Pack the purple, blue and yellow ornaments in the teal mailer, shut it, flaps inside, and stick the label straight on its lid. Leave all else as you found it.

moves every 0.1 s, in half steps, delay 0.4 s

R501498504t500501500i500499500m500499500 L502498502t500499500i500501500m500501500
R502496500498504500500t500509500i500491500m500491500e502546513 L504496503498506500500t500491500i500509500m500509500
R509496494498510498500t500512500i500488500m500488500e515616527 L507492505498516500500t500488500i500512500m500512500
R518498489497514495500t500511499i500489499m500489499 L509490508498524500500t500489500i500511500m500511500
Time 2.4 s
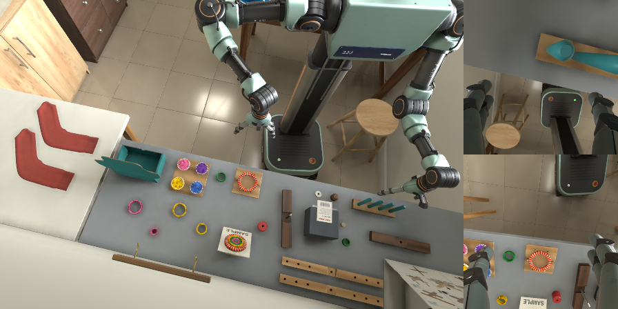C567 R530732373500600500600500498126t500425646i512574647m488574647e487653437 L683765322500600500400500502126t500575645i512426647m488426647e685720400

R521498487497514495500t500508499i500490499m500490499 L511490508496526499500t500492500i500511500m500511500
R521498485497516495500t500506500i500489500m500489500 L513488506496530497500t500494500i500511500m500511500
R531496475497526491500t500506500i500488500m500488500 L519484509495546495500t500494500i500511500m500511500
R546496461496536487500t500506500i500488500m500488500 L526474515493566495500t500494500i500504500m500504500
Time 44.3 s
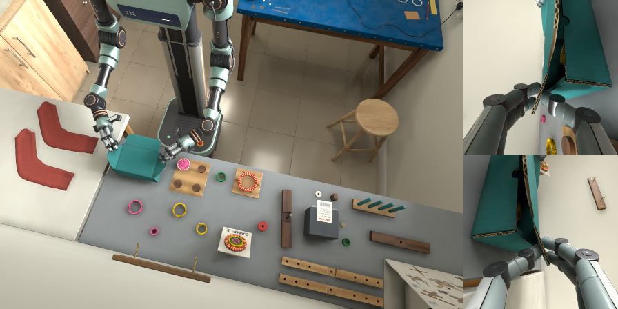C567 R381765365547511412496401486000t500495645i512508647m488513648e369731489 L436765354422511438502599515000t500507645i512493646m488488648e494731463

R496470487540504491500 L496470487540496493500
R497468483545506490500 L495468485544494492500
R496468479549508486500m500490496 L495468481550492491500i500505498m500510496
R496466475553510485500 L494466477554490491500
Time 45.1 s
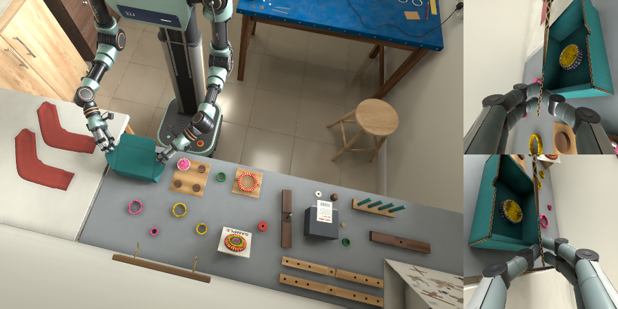C567 R380757361545543422485417446000t500493646i512508646m488509647e369731485 L435757350428543446508583555000t500508645i512493646m488492647e493731459

R509488494565558455500t500508496i500495498 L490490498579442514500
R517496505555564453500 L488496512571436521500
R522500512545566453500i500497499 L484502520562432525500i500502500
R526502511543572451500 L482504521560428527500
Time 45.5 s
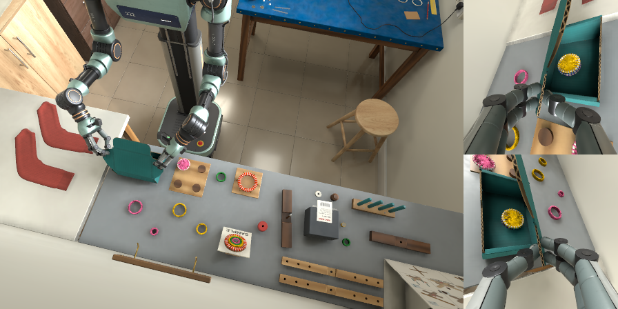C567 R379752357544564438465448422000t500493646i512507646m488510647e368729467 L434752345434564461500552585000t500508645i512493646m488491647e486728443

R527504507546576447500 L478504518562424527500
R526504503541572451500 L477506514558428527500
R524506504534564455500 L479508513548436527500
R520516512510544467500 L486516520522456526500
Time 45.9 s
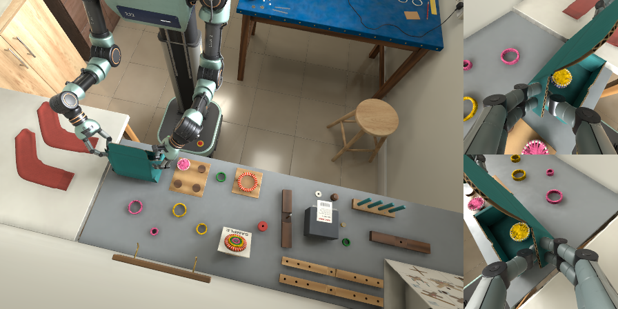C567 R381751356544575451421506439000t500493646i512507646m488511647e370727461 L432751345440575473453493588000t500508646i512494645m488490647e482727437

R514526523483524481500 L493526527493476525500
R511534530460502497500 L500534533466498518500
R507538532448490509500 L504540533449512513500t500490495i500506498
R501536527446482519500 L506538525442518506500
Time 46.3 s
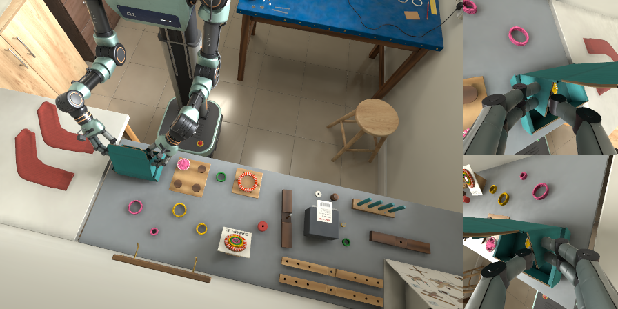C567 R385751357544574450412546491002t500491646i512508646m488511647e375727462 L428751348440574471423454544002t500510646i512492646m488490647e478727440

R499532518451480522500 L507534516447520501500
R498518510471486515500 L505520507468514498500
L502508502486506499500m500509496
R502498502496498499500
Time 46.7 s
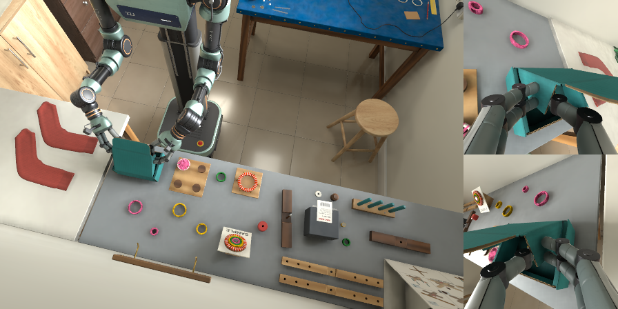C567 R387757361543559432413548486003t500490646i512509646m488511647e378731478 L428756353433559455426453547004t500511647i512490647m488490647e482731457

hold
L499498504
Rt500509496i500495499m500492497 Lt500491497i500505499m500507498
Rt500503499i500498500m500497499 Lt500497499i500502499m500502499
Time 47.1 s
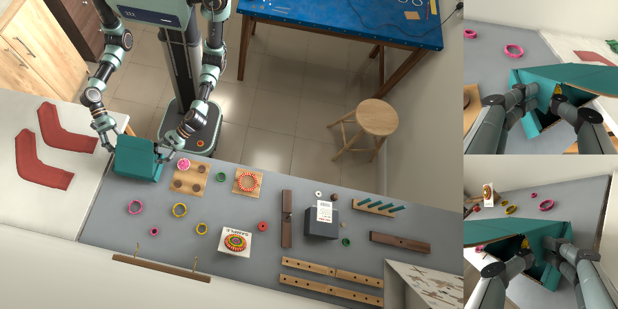C567 R387761363543548424410532469003t500490647i512510647m488511647e377731486 L429761354430548447430468564004t500512646i512491647m488491647e485731463

Rt500499500i500501500m500501500 Lt500501500i500499500m500499500
Rt500498500i500502500m500502500 Lt500502500i500498500m500498500
Rt500497500i500504500m500503500 Lt500503500i500497500m500497500
Rt500496500i500504500m500504500 Lt500504499i500495500m500496500
Rt500488499i500513500m500511499 Lt500510499i500488500m500488500
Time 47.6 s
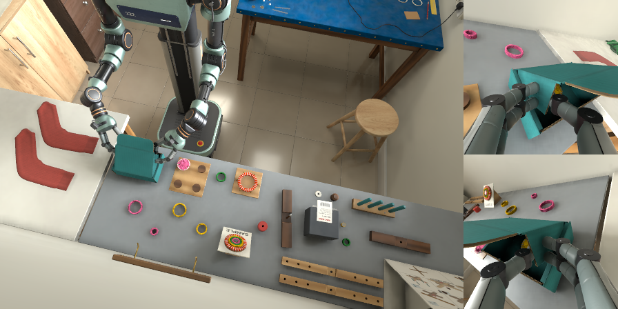C567 R387761363543547423410532469004t500489647i512510647m488511647e377731486 L429761354430548447430468564005t500512647i512490647m488490647e485731464

Rt500482499i500519500m500519499 Lt500508499i500490500m500490500
Rt500477499i500524500m500523499 Lm500493500
Rt500475499i500526500m500525500 Li500498500m500498500
Rt500474499i500527500m500526500
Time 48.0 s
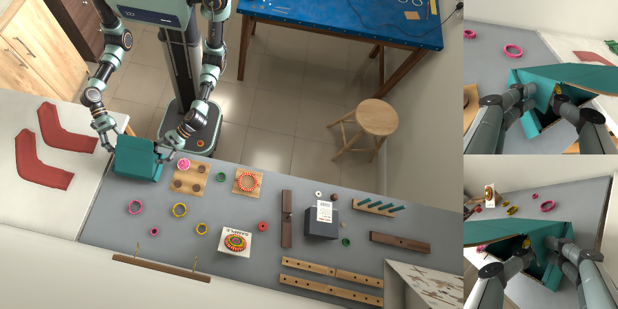C567 R387761363544547424411533469011t500486647i512514647m488515647e377731486 L429761355429547448431467564011t500515646i512487647m488487647e486731463

Rt500474500i500526500m500527500
Rt500473499i500527499m500527499
Rt500482500m500518499
Rm500510499
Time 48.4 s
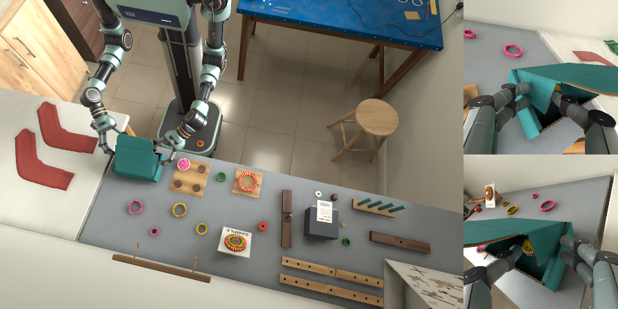C567 R387761363544547424411533469051t500466646i512534647m488534647e377731486 L429761354429547448431467564028t500523646i512478647m488478647e486731463

Rt500495500
hold
hold
hold
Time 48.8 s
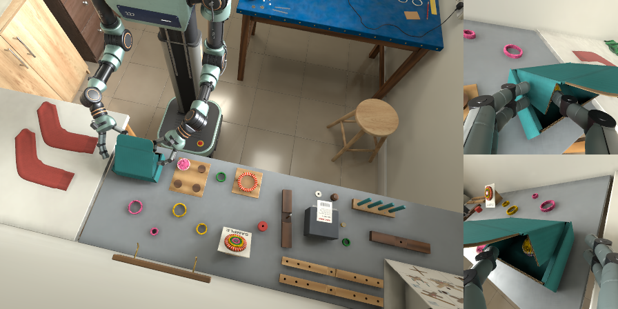C567 R387761363544547424411533469124t500430646i512571647m488570647e377731486 L429761354429547448431467564028t500523646i512478647m488478647e486731463

L501496506
R500498502 L504492511
R495496507 L518484522
R486494510501496504500 L536478527
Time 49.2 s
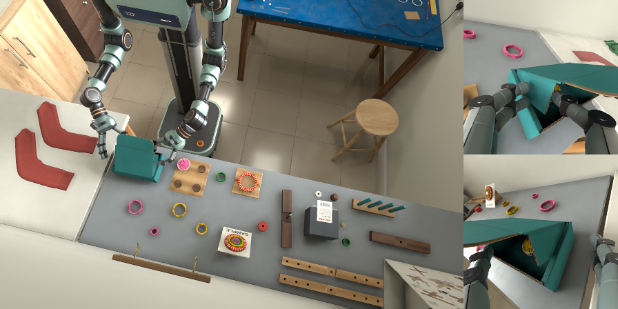C567 R387761363544547424411533469126t500425646i512574646m488574646e377731486 L429761354429547448431468564028t500523646i512478647m488478647e486731463

R467492512503474519500 L555478520507500507500
R452494508504452533500 L564478507518498515500
R442500496503436539500 L542476503541492530500
R442506483503428539500 L511468506565488544500
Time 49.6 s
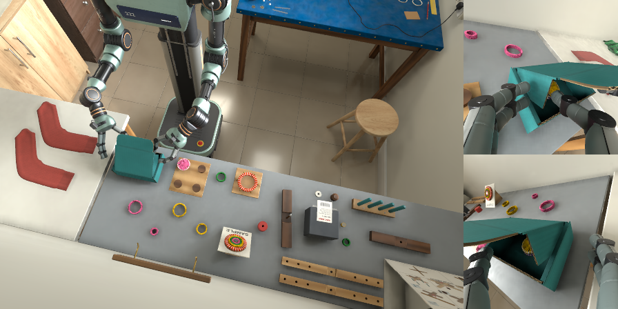C567 R386761364544547424411532468126t500425646i512574646m488574646e376731487 L432759357429548448431468564028t500523646i512478647m488478647e487731465

R460508476502426535500 L492466509576486550500
R484510475501424529500 L490466510579486547500
R517512473498424524500 L493464515584488543500
R546514472497430518500 L495462515588490540500
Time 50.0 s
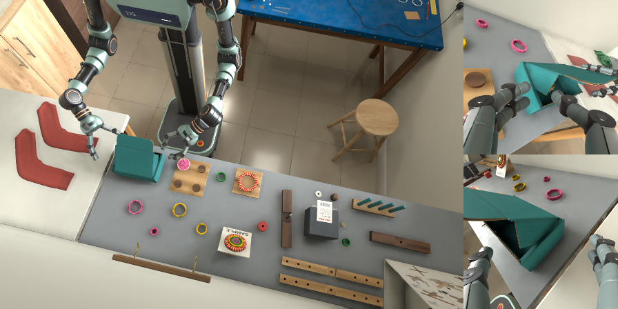C567 R376761365556561444423513438126t500425646i512574646m488574646e361730478 L442754360424546455435444552028t500523646i512478647m488478647e503730464

R559526476498456510500 L494464511589492536500
R554534483499482506500 L492466511586494530500
R536532494 L492472511571496521500
R521522498 L494478511552498513500
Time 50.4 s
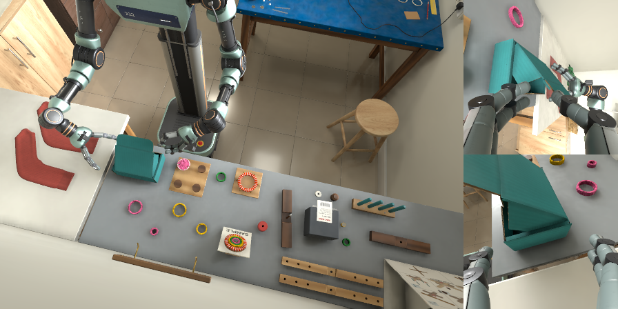C567 R375764359565572477465501406126t500425646i512574646m488574646e355722454 L439747362412540473458409501028t500523646i512478647m488478647e508729457

R508510501500502500500 L497488508527500507500
L499494504509500504500
L500498500
hold
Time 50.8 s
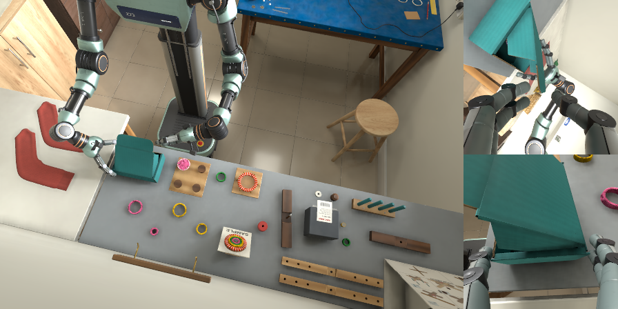C567 R385771356565574486479500402126t500425646i512574646m488574646e363718443 L438740364406532490477417448028t500523646i512478647m488478647e509727449

Rt500505500i500496500m500495500 L496500501500500500500t500496500i500505500m500505500
R498498500500498500500i500495500m500494500 L479506506502498500500t500495500m500506500
R498498498i500495500m500495500 L460514507504496501500t500495500i500505500
Rt500504500i500495500m500495500 L452516506502496498500t500495500i500506500m500506500
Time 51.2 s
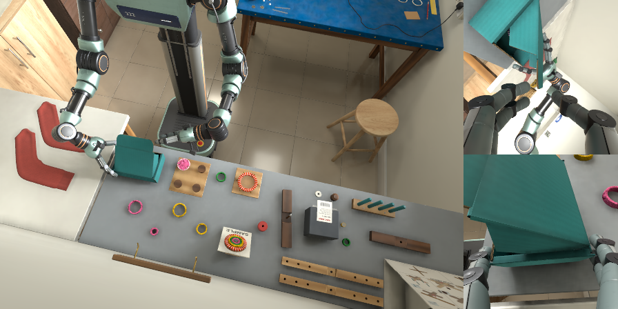C567 R386772356565574485478500402126t500425646i512574646m488574646e363718442 L437739365405530492480421442028t500523646i512478647m488478647e509727447

Rt500501500i500495500m500495500 L453514502t500495500i500505500m500506500
R500498502t500498500i500496500m500500501 L464510500t500495500i500506500m500506500
Rt500504502i500497501m500496502 L476506500t500495500i500506500m500506500
Rt500518504i500490503m500487503 L490502500t500495500i500506500m500506500
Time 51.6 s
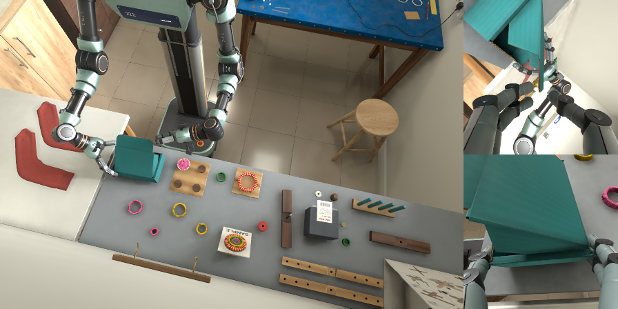C567 R386772355565574486479500402122t500429646i512568647m488568646e363717441 L432742365405530491481422440018t500518645i512483647m488483647e504728448

Rt500530504i500482503m500478503 Lt500495500i500506500m500506500
Rt500530504i500477503m500475503 Lt500495500i500506500m500505500
R500498502t500527503i500476503m500473503 L502498502498500500500t500499499i500502499m500502499
Ri500475503 L501502504486502498500t500490495i500508496m500508496
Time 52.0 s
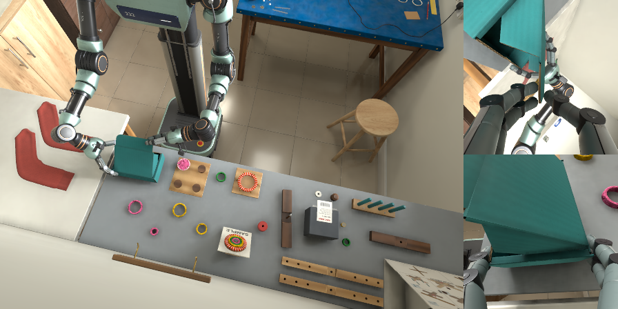C567 R385772355565574486479500402121t500428645i512565647m488567647e363717441 L425744365405531491481422440007t500513645i512489647m488489647e496729448

L501506508469506494500t500481489i500515492m500515492
L502512511449512489500t500475485i500520489m500518490
L504518513434516484500t500476486
L504522513424518480500
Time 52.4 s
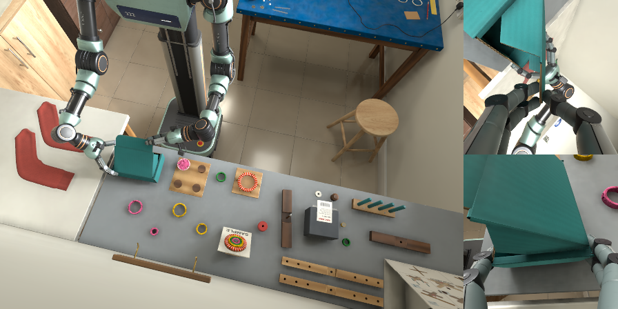C567 R386772355565574486479500402114t500435647i512565647m488567647e363717441 L425744365405531490480422441000t500510646i512492648m488494647e496730448

L502524511421518478500i500522488m500515492
L503526507421520476500i500524488
L502526502421522474500
L500524498427522475500i500526487m500514493
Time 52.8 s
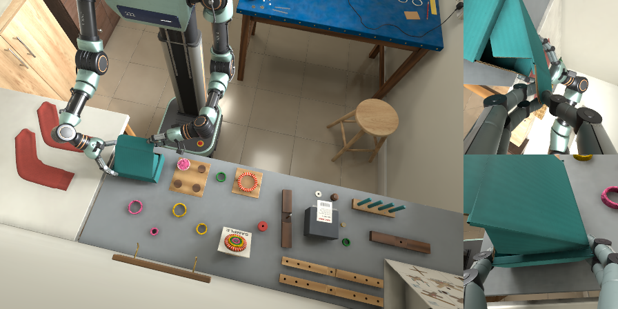C567 R386772355565574486479500402114t500435647i512565647m488567647e363717441 L425747367407535486468408477000t500508645i512491647m488497646e495730452

L499522496433520476500
L499518496443518476500
L499514494453516479500t500478488i500527486m500516491
L501506496472510487500
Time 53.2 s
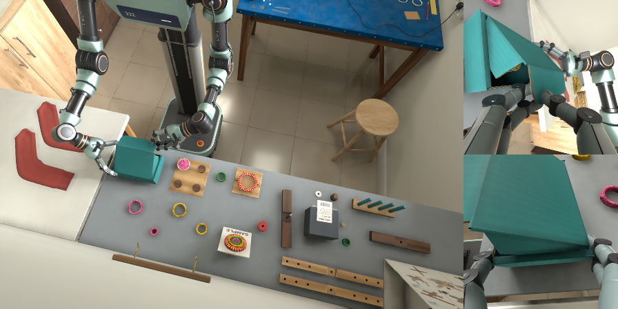C567 R385772355565574485477500403114t500435647i512566647m488567647e363717441 L425753367412541478453418533000t500508644i512489648m488497646e493731458

hold
hold
hold
L508498491497492491500t500484492i500520490m500514492
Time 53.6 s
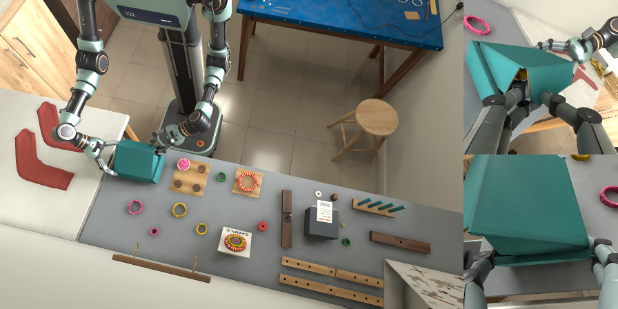C567 R386772355565574484477500403114t500435647i512566647m488567647e363717442 L425757366415544472449444565000t500508644i512490648m488495647e491731461

L511500484496484487500t500494498i500507498m500505498
L513500486493476484500t500501500i500499500m500499500
R497498506500494500500 L514500492486472485500t500502500i500498500m500499499
L513502496482470487500t500501499i500497499m500498499
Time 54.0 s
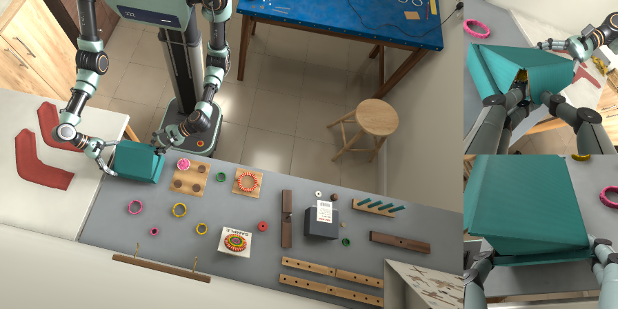C567 R386772355565574485477500403114t500435647i512566647m488567647e363717442 L425757366415545471449445566000t500508644i512490648m488495647e490731461

L509504496481474491500t500500498i500496499m500496499
Rt500524503i500474503m500471503 L505508493481484493500t500508498i500489498m500485499
L504510487481492493500t500514499i500488499m500484500
L504512480479502490500t500514499
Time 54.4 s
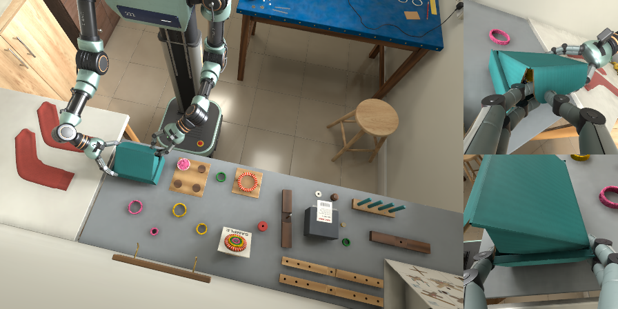C567 R386772355565574484477500403114t500436647i512566647m488567647e363717441 L428758363426550455433455560007t500515646i512488648m488493648e486731467

L500512478478508488500t500510500m500494500
L500510478478512488500t500506500i500498500
L500508478476514488500t500503501
L500504480474516485500i500501500
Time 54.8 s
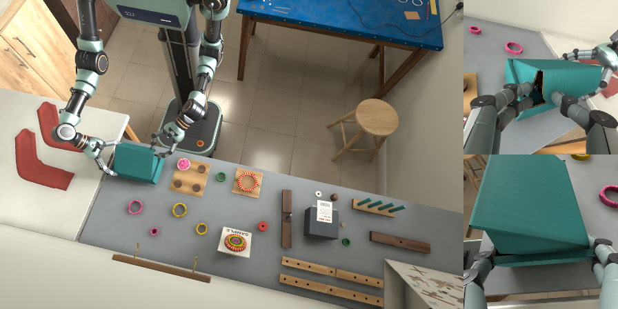C567 R385772355565574485477500403114t500435647i512566647m488567647e363717441 L429759362433547442426466558025t500523645i512481646m488482647e482730474

L497500483474516485500t500499502
L496496489476514486500t500497501
L497496493480512488500t500496501
L497498495487506492500t500495501
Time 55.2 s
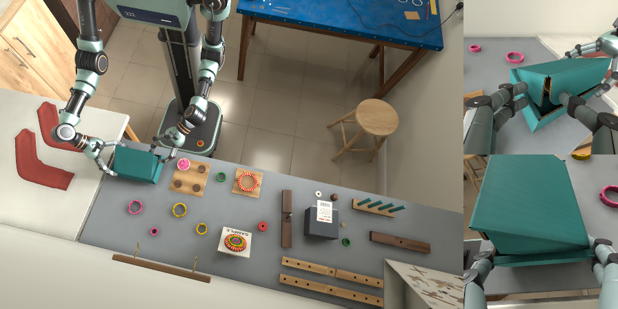C567 R385772355565574485478500403114t500435647i512566647m488567647e363717441 L429762356432543440430486570041t500534644i512475647m488476647e484731470

L498498498t500494500
Lt500494500
Lt500494499
L500498500500500500500t500500499i500494500m500494500
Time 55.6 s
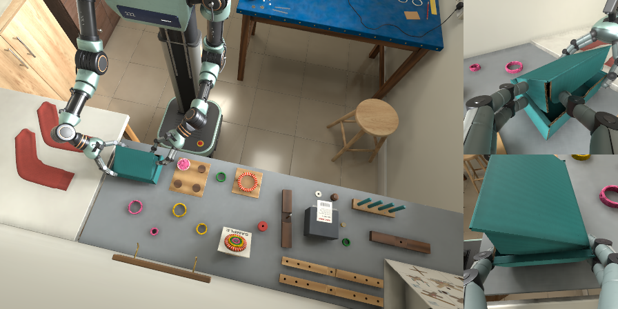C567 R385772355565574485478500403114t500435647i512566647m488567647e363717441 L429761354430540441437505578040t500533646i512476647m488476647e485731467

L498496502493504495500t500506499i500489500m500489500
L495492503486510489500t500508499
L494488501479514482500t500507500
L495486495472520477500t500505500
L494484491466528474500t500503500
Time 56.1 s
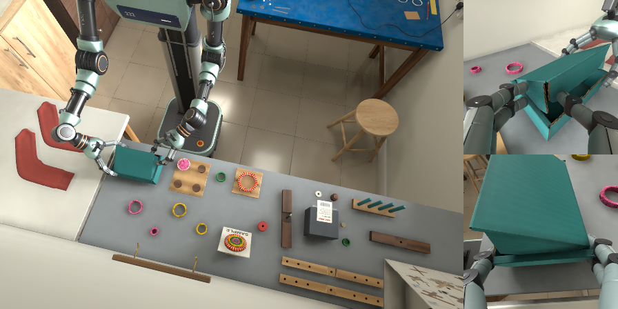C567 R385772355565574485478500403114t500435647i512566647m488567647e363717441 L429761355430540441437506578039t500531646i512475647m488475647e485731467

L492482490463534471500
L485482493463542469500
L479482494465550469500t500498500
L477484494474552473500
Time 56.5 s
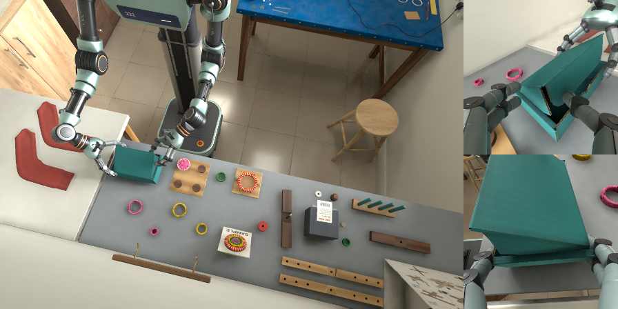C567 R385772355565574485478500402114t500435647i512566647m488567647e363717441 L428759355429541442448526581057t500539645i512465647m488465647e484731467

L477486494485550479500t500497501
L485490495494532489500t500496501
L492494499499512496500t500495500
Lt500495500
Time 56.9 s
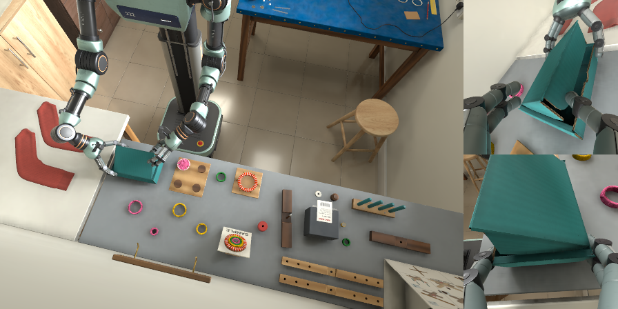C567 R385772355565574485478500402114t500435647i512566647m488567647e363717441 L426757353424543451477553582060t500542645i512465647m488465647e486731459

hold
Lt500496500
hold
Lt500498500i500504500m500505500
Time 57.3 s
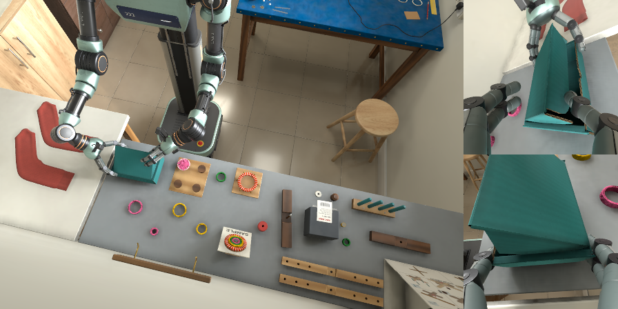C567 R385772355565574485478500402114t500435647i512566647m488567647e363717441 L422755353418549469507562579059t500541646i512465647m488465647e485730449

L498496502504500501500t500499500i500505500
L497494506506500501500t500501500i500505500m500505500
L495498507506502501500t500501500i500505500m500506500
L495504507506502501500t500499500i500505500m500506500
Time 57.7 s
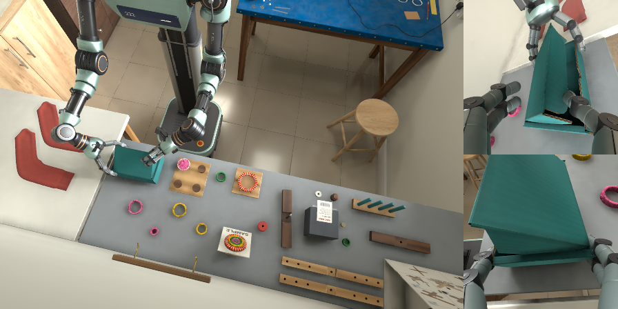C567 R385772355565574485478500402114t500435647i512566647m488567647e363717441 L422755353419549469508561579057t500539646i512465647m488465647e485730449

L495508505506502499500i500501500m500501500
L497510506506504499500t500494499i500503499m500503499
L497512506506504499500t500494499m500502499
L499514508506504499500t500493499i500504499m500504499
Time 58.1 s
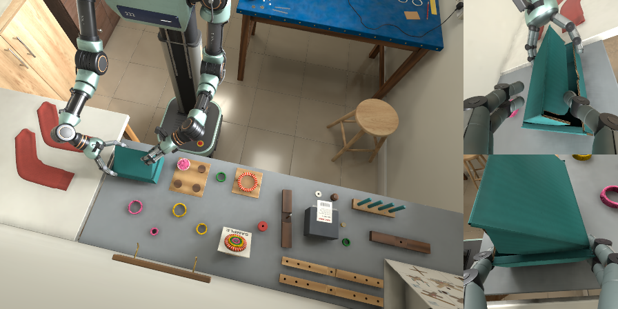C567 R385772355565574485478500402114t500435647i512566647m488567647e363717441 L421755354419550471508559580053t500540646i512470647m488471647e485730449

L499514508505504497500t500495500i500504500
L499514506507504497500t500495500i500504500m500505499
L497514506510502500500t500494500i500504500m500507499
Rt500523503i500473503m500470503 L497514506512500500500t500493499i500504499m500508499
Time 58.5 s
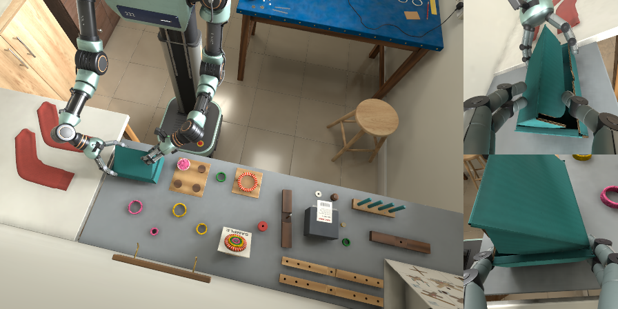C567 R385772355565574485478500402114t500435647i512566647m488567647e363717441 L421757355418552476511555583045t500536645i512474646m488474646e484729447

L499514508516498499500t500492499i500504499m500508499
L499512508516496499500t500491498i500504499m500509499
L499508506512498500500t500490498i500504499
Lt500496499i500499500m500506499
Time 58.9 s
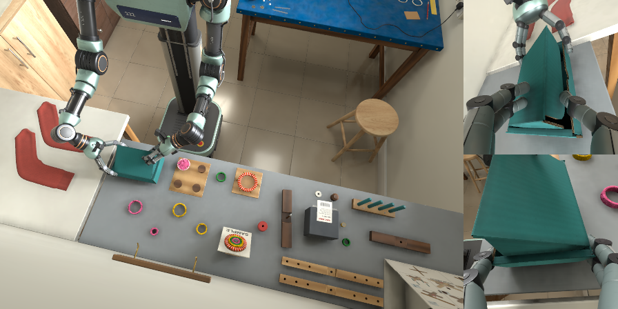C567 R385772355565574485478500402114t500435647i512566647m488567647e363717441 L421760356418554480514552584041t500534645i512477646m488475646e484729446

hold
Li500497501m500506499
hold
hold
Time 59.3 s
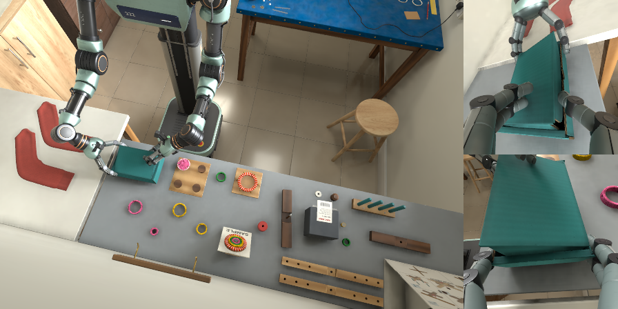C567 R385772355565574485478500402114t500435646i512565647m488567647e363717441 L420762357419556483512544589036t500531645i512482645m488475646e484729445

hold
Rt500520503i500477503m500475503 L497508508520490500500
Rt500513503i500482503m500480503 L496512511539480497500t500498500i500496501m500502500
Rt500509502i500485503m500483503 L497514516540482493500t500501500i500490501m500496500
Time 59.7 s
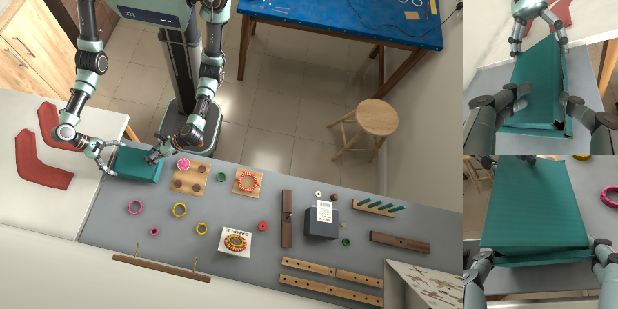C567 R385772355565574485478500402114t500435646i512565647m488567647e363717441 L421762357419556484512543590038t500532645i512480645m488475646e484729444

Rt500507502i500488503m500485503 L497512516533488488500t500504501i500486501m500492500
Rt500506501i500490502m500487502 L499514518525494486500m500493500
Rt500505502i500491502m500488503 L499516516519496487500i500493500m500495500
Rt500505502m500490502 L502518513512498492500
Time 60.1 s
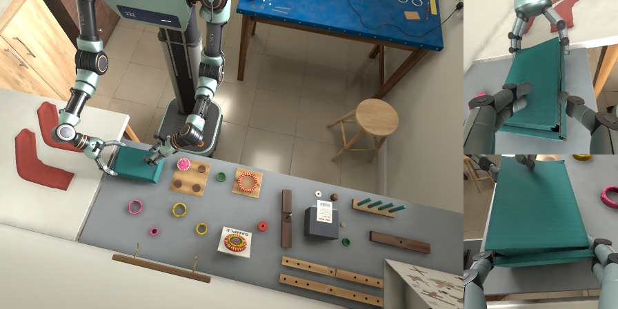C567 R385772355565574485478500402114t500434646i512565647m488567647e363717441 L420763358420558486506531595038t500532645i512479646m488473647e483729444

Ri500493501 L503516509
Rt500506502i500494501m500491502 L503516507505500497500m500501501
Rt500505501m500492501 Lm500502501
Lm500503501
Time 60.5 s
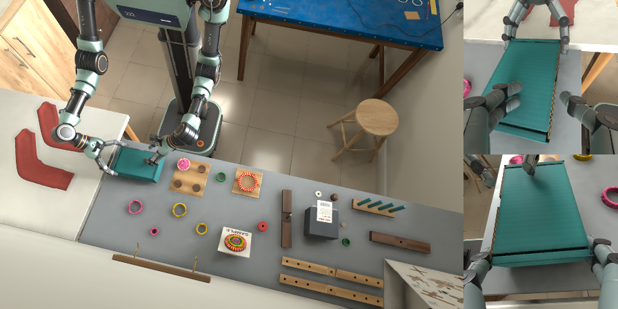C567 R385772355565574486479500402117t500431645i512565647m488566647e363717441 L420765361426566491502515599053t500535646i512466647m488463646e480728444

hold
Rm500493502 Lm500504501
Ri500495501
Rt500503501i500496501m500495501 L507510505t500505500i500496500m500500502
